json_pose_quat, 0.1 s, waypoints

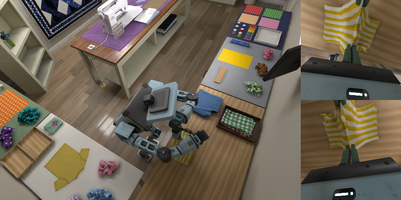R 545 -25 181, -21 -1 -98, -4 100 0, 5. L 425 -29 178, 27 0 -96, 4 -100 1, 3. Base. Camera 570 -583 1576, -33 46 -82, 87 49 -8
{"right": {"position": [0.545, -0.025, 0.181], "rotation": [0.106, 0.022, -0.994, 0.002], "gripper": 0.005}, "left": {"position": [0.425, -0.029, 0.178], "rotation": [0.002, 0.991, 0.018, 0.135], "gripper": 0.003}, "base": [0.000, 0.000, 0.000]}

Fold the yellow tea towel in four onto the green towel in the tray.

{"right": {"position": [0.546, -0.024, 0.193], "rotation": [0.107, 0.023, -0.994, 0.002], "gripper": 0.006}, "left": {"position": [0.426, -0.029, 0.190], "gripper": 0.000}}
